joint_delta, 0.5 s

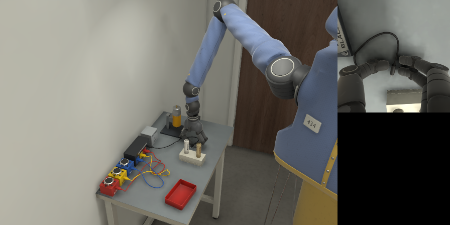R joints 56 116 -120 116 -30 -7 -31, 80 -746 2, -2 4 -100, -38 93 4, 20, tips 0 -22 158, 15 21 160, -15 21 160. Torso joints 828. Base. Camera 1133 431 1243, -50 -67 -54, -79 61 -2

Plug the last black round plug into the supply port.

R498502500498501504498501t500499501i500500500m500500500 B500500500
